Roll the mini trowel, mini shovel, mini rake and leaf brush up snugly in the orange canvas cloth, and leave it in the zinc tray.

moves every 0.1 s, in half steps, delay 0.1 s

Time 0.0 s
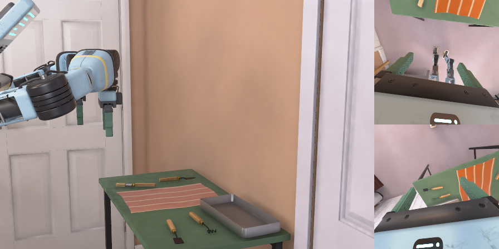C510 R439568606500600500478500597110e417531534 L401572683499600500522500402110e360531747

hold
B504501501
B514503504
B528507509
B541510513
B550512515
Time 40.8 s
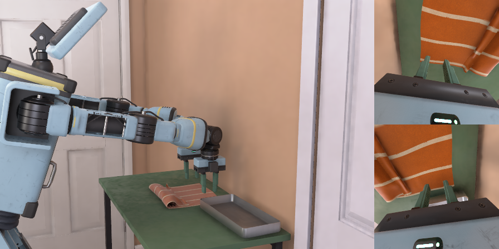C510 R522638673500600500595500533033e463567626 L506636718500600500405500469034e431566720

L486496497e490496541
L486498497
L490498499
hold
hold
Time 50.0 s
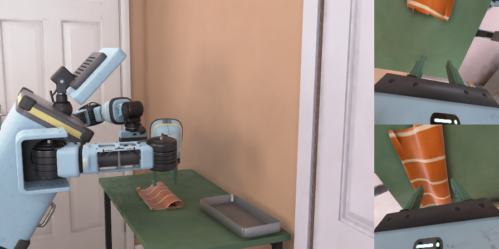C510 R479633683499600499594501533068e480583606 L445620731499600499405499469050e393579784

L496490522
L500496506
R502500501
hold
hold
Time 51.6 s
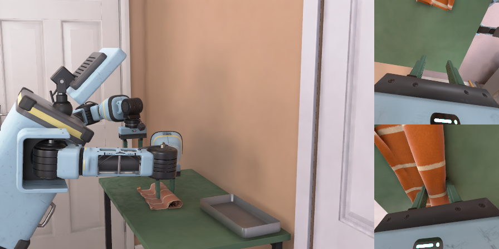C510 R479646683499600499594501534043e480590606 L445618736499600500405499469050e389579786

hold
hold
R500500500500500500497
hold
R500500500500500500497
hold
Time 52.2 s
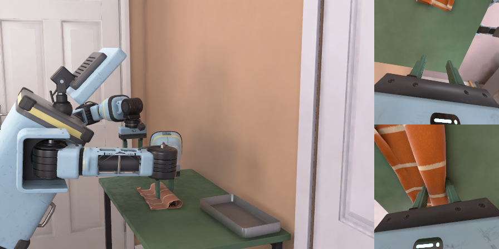C510 R479646683499600499594501533040e480590606 L445618736499600500405499469050e389579786

R500500500500500500497
hold
R500500500500500500497
hold
hold
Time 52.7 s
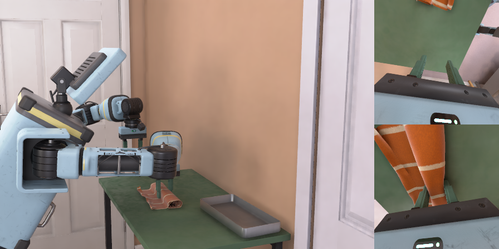C510 R479645683499600499594501533034e480590606 L445618736499600500405499469050e389579786

R500498500
R500496500
R500492500
R500488500
R500482500
R500476500
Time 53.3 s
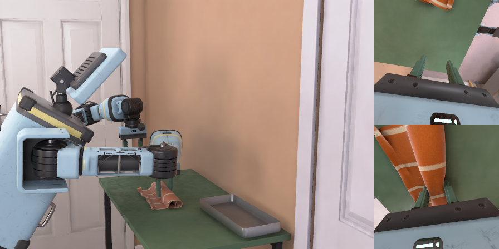C510 R479644683499600499594501533034e480590606 L445618736499600500405499469050e389579786

R500466500
R500454500
R500438500
R500426500
R503422499
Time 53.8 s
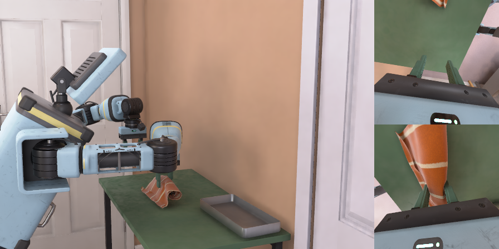C510 R479633683499600500594501533034e480584606 L445618736499600500405499469050e389579786

R511426493
R535444479501500496500
R558462461503498492500e504472463
R572482451503498492500
R580494448503496492500
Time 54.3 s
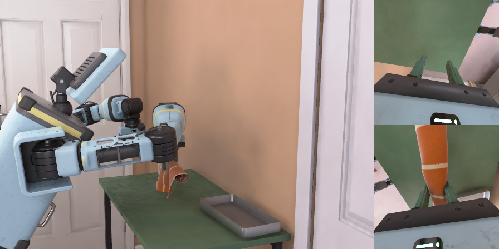C510 R484617679501600500594499534034e480574602 L445618736499600500405499469050e389579786

R583500446503496491500
R581502446503498491500
R581502446503498491500
R581500446503498491500
R580500448505498491500
